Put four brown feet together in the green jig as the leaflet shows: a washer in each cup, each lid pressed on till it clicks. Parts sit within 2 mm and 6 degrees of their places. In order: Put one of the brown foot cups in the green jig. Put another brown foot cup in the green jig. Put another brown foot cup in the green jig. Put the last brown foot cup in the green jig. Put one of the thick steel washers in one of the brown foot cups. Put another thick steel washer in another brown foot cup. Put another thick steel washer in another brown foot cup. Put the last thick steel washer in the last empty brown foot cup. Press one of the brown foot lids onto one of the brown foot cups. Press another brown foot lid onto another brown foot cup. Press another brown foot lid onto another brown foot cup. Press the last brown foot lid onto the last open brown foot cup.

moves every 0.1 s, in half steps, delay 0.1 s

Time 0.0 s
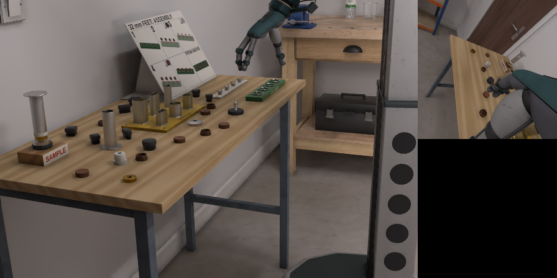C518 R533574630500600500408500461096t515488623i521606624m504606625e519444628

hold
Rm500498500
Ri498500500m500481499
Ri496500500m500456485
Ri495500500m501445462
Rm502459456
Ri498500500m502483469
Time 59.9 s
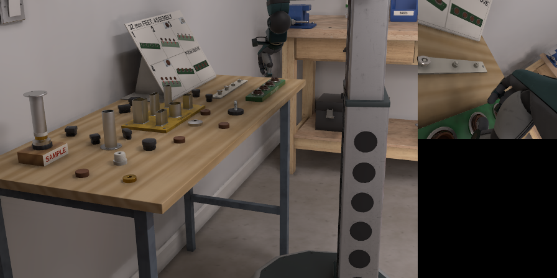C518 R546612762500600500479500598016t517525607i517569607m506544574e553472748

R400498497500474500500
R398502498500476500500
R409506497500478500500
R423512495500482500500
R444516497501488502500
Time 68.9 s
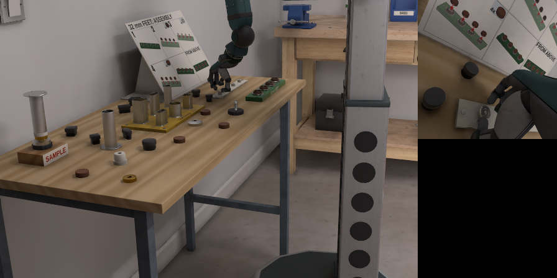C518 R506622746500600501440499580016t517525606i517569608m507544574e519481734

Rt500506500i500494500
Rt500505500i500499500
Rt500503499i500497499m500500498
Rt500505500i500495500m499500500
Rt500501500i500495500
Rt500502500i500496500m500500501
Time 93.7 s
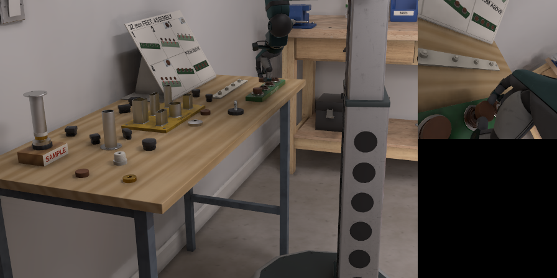C518 R545614747500600500474500597015t518525607i518567608m507545563e549478748

R501524497
R500516500
hold
R500504500500500500500
R500500500
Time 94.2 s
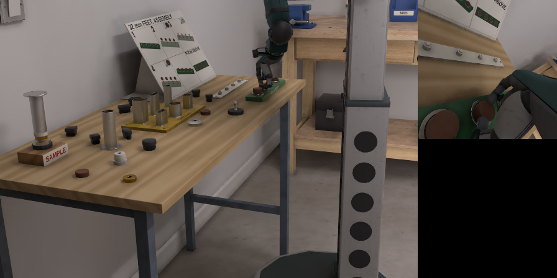C518 R545619747500600500474500597015t518525606i517567608m507545563e548483748

R500496500
R500492500
R502490499
hold
hold
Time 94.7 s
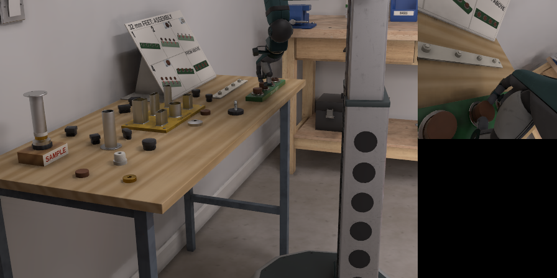C518 R545618747500600500474500597015t518525606i517567608m507545563e549482748

hold
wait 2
R498504501
R498508501t499502499i501494497
R500506500t499501500i500498499
Rt500499500i500501500
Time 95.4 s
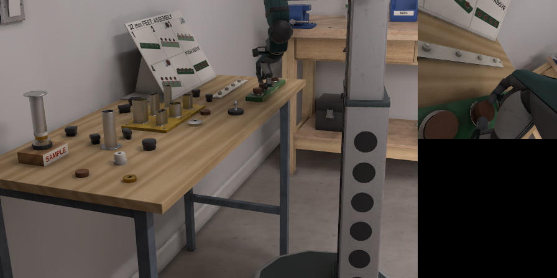C518 R545619747500600500474500597015t517525607i517567608m507545563e549482748

R500500500t500496500i500503500
Rt500494501i500505500
Rt499494501i499506500m500499505
Rt499498500i499504500m500498507
Rt499500499m500498507
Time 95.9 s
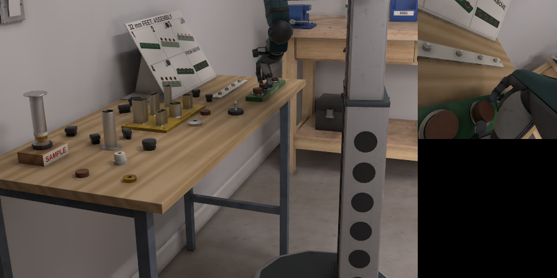C518 R545619747500600500474500597024t517519608i517573608m507544566e549483748

Rt500501499m500500506
Rm500501504
Rm500501503
hold
hold
R500484500t500499500i500501500
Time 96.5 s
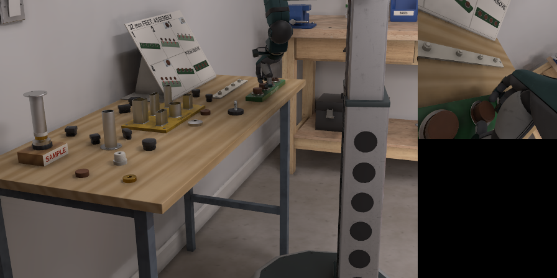C518 R545619747500600500474500597024t517520607i516574608m507543574e549483748

R498468495500498500500
R483466473500492500500
R464472450500484500500
R449482431500474500500
R441492417500468500500
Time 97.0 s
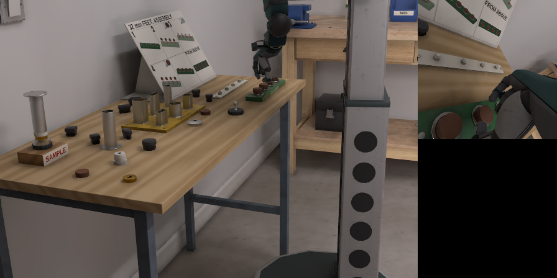C518 R541612742500600500468500595025t517519607i516575608m507544574e544477746

R437498414500466500500
R439500418498466501500
R441500419498464501500
R444500420501464502500
R446500424501464502500
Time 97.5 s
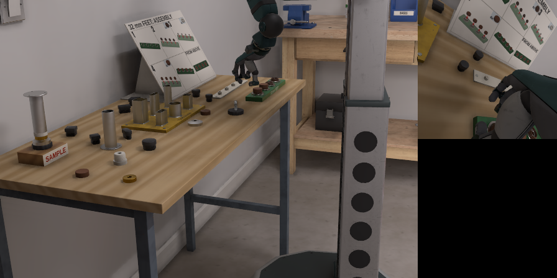C518 R526611720501600500440500580025t517519607i516575608m507544574e520481734

R446500425498464501500
R447500427498464501500
R447500427498464501500
R447500427498464501500
R449500426498464501500
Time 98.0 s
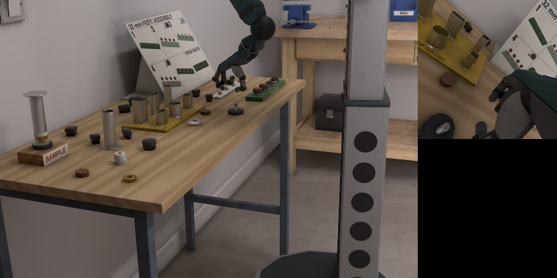C518 R512611700500600501416500555025t517519607i516575608m507544574e499483713

R448500425498464501500
R446500424498464501500
R443500418498464501500
R442500415498464501500
R440500411498466501500
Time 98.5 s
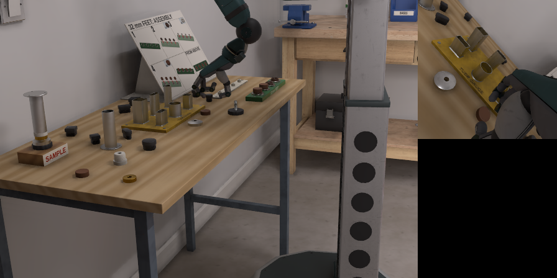C518 R497611680500600501403500523025t517519607i516575608m507544574e487479686

R439498409498466501500
R439498409500468500500
R439500409498472501500
R439498409498474501500
R439498409498476501500
